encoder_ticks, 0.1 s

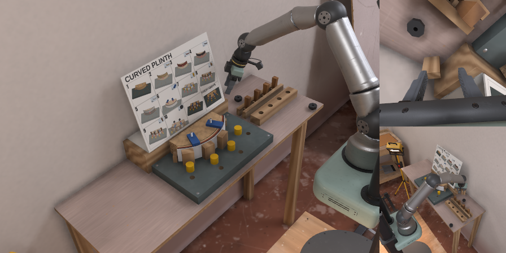R joints 18 36 23 92 3 39 -46, 655 39 959, 26 25 -93, -69 72 1, 53. Torso joints 506. Base. Camera -337 1166 1958, 58 -52 -63, -71 -70 -7
2253,2459,2309,3096,2077,2491,1520,53,506,0,0,2048

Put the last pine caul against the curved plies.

2250,2515,2309,3021,2067,2509,1497,53,506,0,0,2048
